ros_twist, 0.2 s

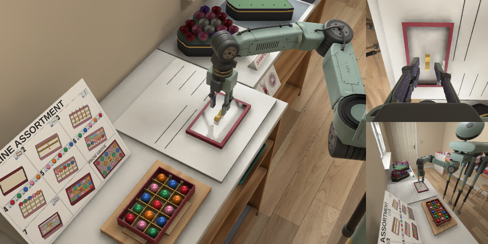R 649 -55 98, 0 1 -100, 100 0 0, 35. Base. Camera 221 900 1183, 34 -57 -75, -86 -51 0

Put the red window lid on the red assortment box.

twist: {linear: {x: 0.003, y: -0.013, z: -0.038}, angular: {x: 0.00, y: 0.00, z: 0.00}}
gripper: {position: 0.035}
cmd_vel: {linear: {x: 0.000, y: 0.000}, angular: {z: 0.00}}
